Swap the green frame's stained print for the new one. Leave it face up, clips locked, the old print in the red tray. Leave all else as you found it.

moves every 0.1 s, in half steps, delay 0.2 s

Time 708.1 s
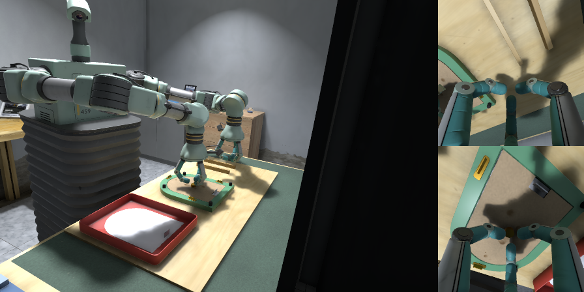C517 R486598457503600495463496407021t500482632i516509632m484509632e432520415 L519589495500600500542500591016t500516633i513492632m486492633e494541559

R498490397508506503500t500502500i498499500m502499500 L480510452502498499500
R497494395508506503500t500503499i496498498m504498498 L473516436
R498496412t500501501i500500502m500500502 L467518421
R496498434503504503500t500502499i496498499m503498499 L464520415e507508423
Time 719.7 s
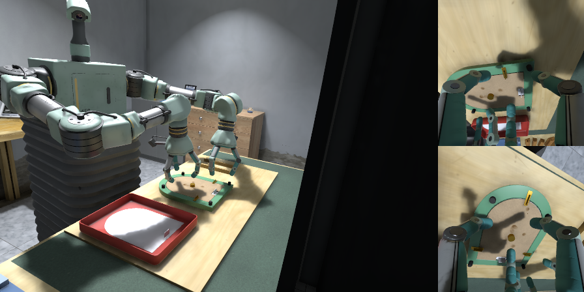C517 R477590455508598518553480582077t500454647i540523646m460523647e420544397 L509589469491597479599511510080t500549647i541476646m459476646e496540549

R567468422525486483500 L516470497489410540500
R568468424525486483500 L518470497489410541500
R564468425525486481500 L516470497490414543500
R560470431523488482500 L516472496493420544500
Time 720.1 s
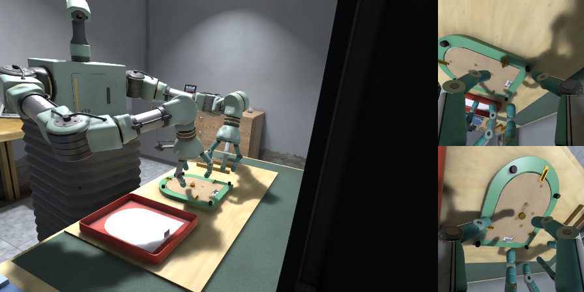C517 R488585444514594532545465582079t500452646i541524647m459524647e418544394 L511584468485593467579531553080t500548647i542476646m458476646e495544552

R548474445517490484500 L512476497494436537500
R535480459512494488500 L507482497496454528500
R518488477 L502488499498474516500
hold
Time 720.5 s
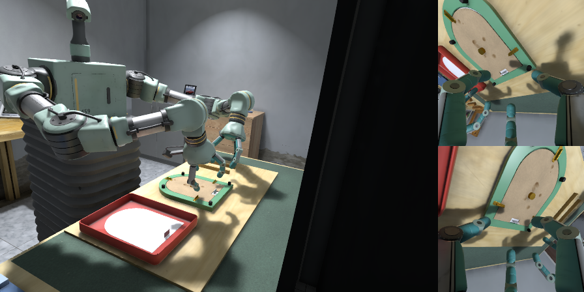C517 R497581434519588544536452580079t500452646i541524647m459524647e418542394 L514581467481588456543548577080t500548647i542476646m458476646e494547553

R500496496 L497496499
hold
hold
L497496499500500500500
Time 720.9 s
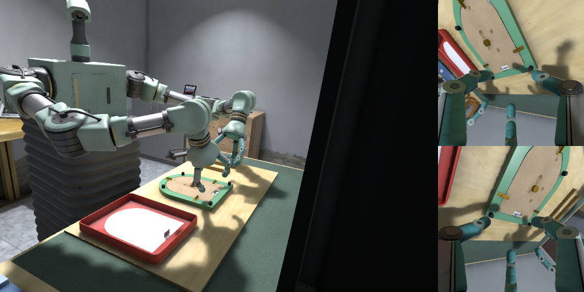C517 R499580432520586546534450579079t500452646i541524647m459524647e418541394 L514580467480587454534550580080t500548647i542476646m458476646e494548554

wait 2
R496518500500498500500 L496516500
R496540502 L496540500
R497568503501498502500 L495568498
R499582507 L494584496500498500500
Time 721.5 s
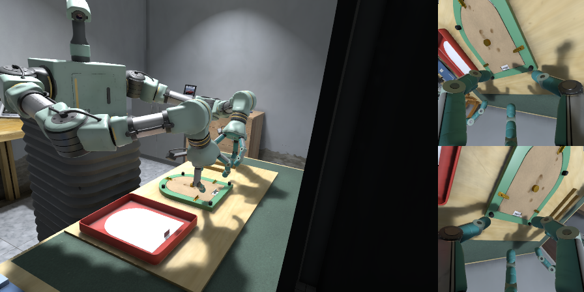C517 R499581432520586546534450580079t500452646i541524647m459524647e418543394 L515581467480587454534550580080t500548647i542476646m458476646e493549554

R499580509 L492580492
R499568513 L492568491
R501544513 L490542487
R502522514 L489522485
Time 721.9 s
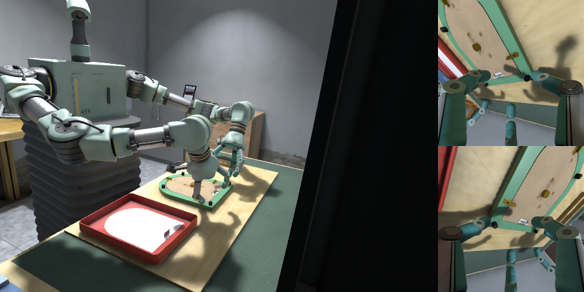C517 R500593433519586546534450580079t500452646i541524647m459524647e418549397 L514593466480586454533550580080t500548647i542476646m458476646e491556554

R503508516 L490506482
R503500516 L489500485
R502498514 L490498487
Rt500500501 L492498491
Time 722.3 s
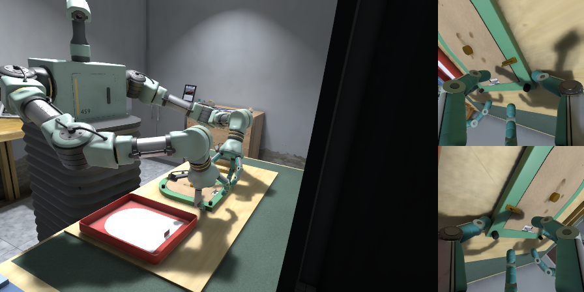C517 R501597435519587546534450580080t500452646i541524647m459524647e419551398 L513597464480587454533550580080t500548647i542476646m458476646e491557552

R499498509t500502501 L492498492
Lt500496500
Rt500505500 Lt500495500
Lt500494499
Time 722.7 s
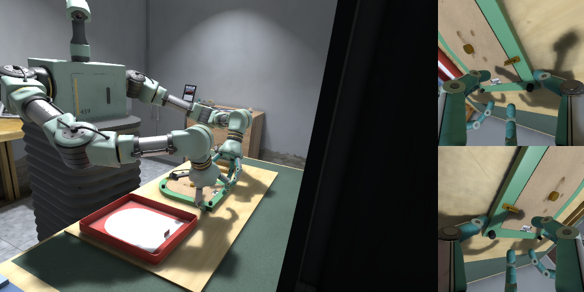C517 R501597436519587546534451580082t500449647i541524647m459524647e420550399 L513597463481587454533550580082t500552647i542476646m458476646e491557551

Rt500506500
Rt500507500 Lt500493499
R498494505 L496494495t500492500
R499476507t500508500 L496476495
R500452506e509482505 L495450493t500491500
R502414504t500509500e513460501 L497414493
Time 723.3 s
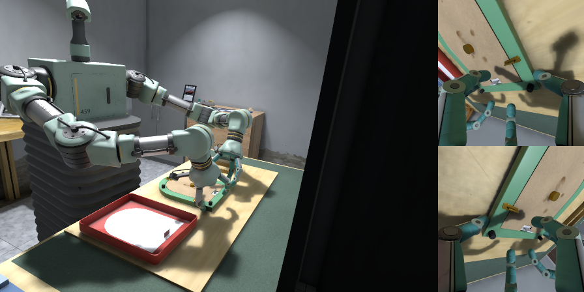C517 R501597436519587545534451580082t500449647i541524647m459524647e420550399 L513597463481587455533549580082t500551646i542476646m458476646e491557551

R503382501 L501382491t500490500
R506360500t500511500 L504362490498502501500t500489500
R510352498502500499500t500511499 L508352488
R514352496t500511499 L512354486498504501500t500489499
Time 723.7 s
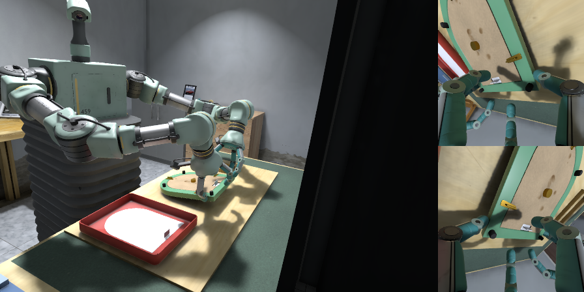C517 R502583436519587545534451580082t500449647i541524647m459524647e421543398 L514583463481587454533549580081t500551647i542476646m458476646e494550550

R517358495502502499500t500512499 L515360485t500488499
R517370495 L516372482
R516384496503502497500t500512499 L515384483497504499500
R512400497501502491500t500512498 L511400485495504493500t500489499
